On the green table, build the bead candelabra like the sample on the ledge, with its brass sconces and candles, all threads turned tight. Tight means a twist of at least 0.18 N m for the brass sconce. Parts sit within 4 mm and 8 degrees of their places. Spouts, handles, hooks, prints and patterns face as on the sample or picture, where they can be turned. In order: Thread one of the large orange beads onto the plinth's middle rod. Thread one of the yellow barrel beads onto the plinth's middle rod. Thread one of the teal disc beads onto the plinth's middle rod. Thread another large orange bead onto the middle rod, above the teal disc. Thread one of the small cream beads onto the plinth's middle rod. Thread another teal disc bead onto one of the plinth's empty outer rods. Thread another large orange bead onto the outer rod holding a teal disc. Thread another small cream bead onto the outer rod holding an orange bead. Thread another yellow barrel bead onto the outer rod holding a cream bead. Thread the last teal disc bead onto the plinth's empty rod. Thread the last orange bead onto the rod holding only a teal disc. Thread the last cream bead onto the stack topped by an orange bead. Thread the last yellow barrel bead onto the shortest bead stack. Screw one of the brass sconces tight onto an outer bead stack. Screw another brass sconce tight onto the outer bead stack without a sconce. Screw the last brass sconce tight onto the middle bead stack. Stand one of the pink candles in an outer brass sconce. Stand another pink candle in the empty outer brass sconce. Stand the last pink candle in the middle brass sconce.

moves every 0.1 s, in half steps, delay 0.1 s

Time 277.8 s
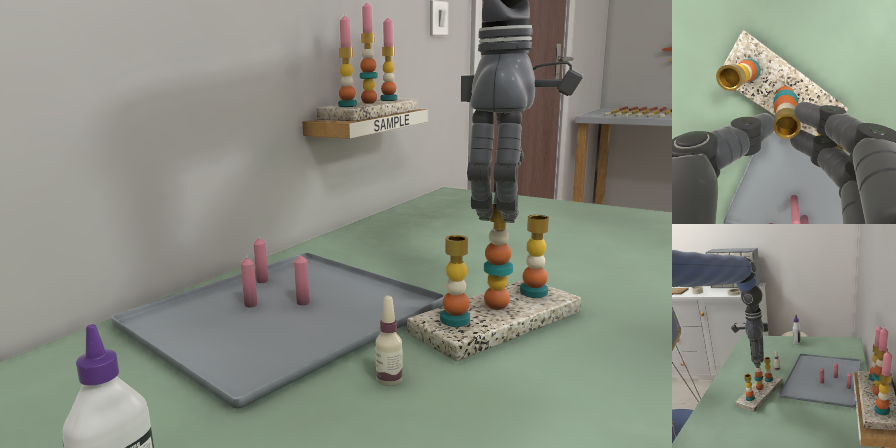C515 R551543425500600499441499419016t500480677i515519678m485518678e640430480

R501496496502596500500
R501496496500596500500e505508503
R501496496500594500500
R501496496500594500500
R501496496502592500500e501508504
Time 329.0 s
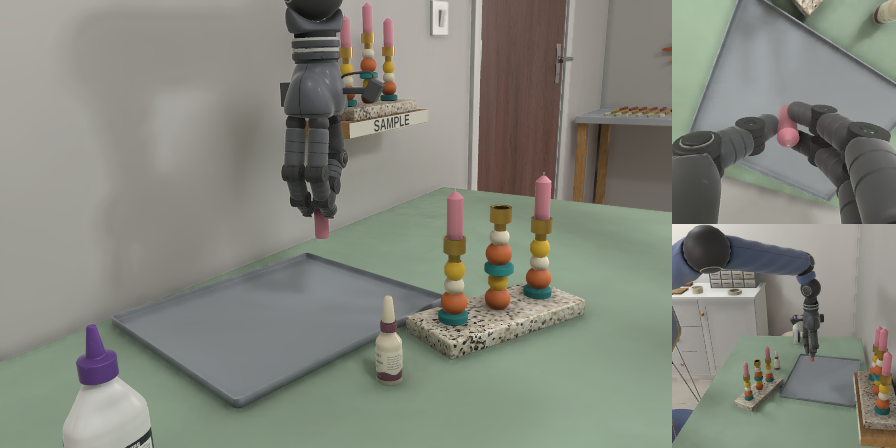C515 R500541437499600501464500407007t500484677i515512678m485515678e602425467

R589458476e572488523
R593458475e574490523
R595462476e576494522
R595464474e575496521
R595466474e575500519
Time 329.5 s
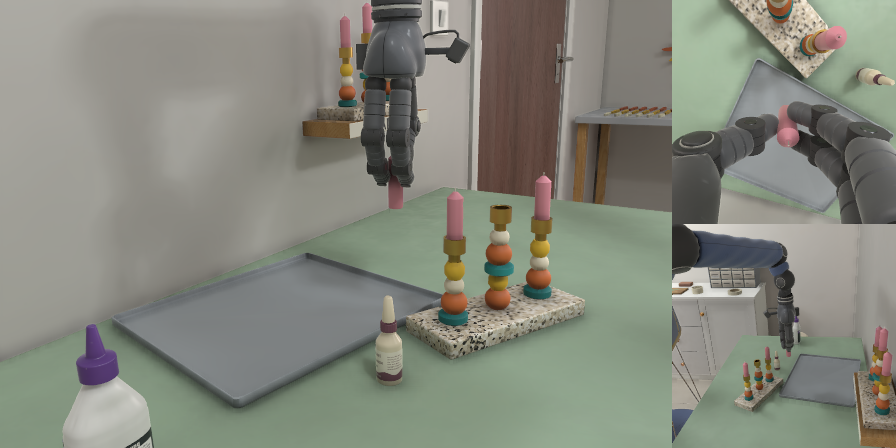C515 R525531431499600501464500407007t500484677i515512678m485515678e623422473

R595466474e574502517
R593472477e572506515
R587478476e569506514
R569488481e555496505
R550496486e541486498
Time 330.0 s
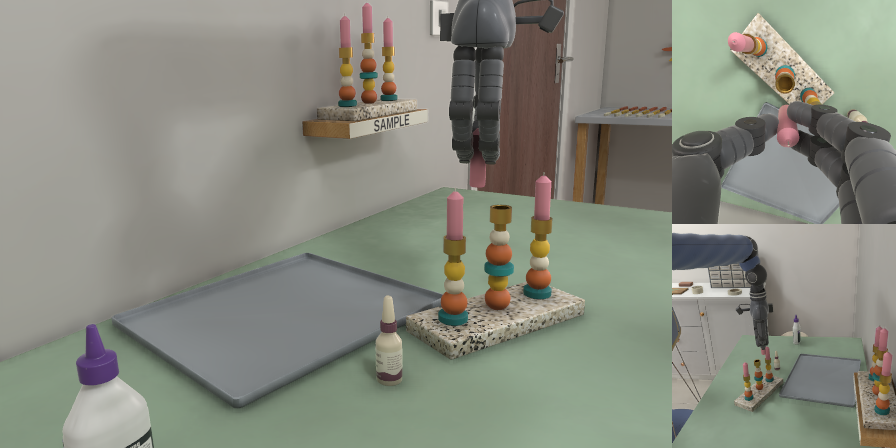C515 R548525426499600501464500407007t500484677i515512678m485515678e642421476

R527500491e522490497
R509500496e508498500
hold
hold
R503510495
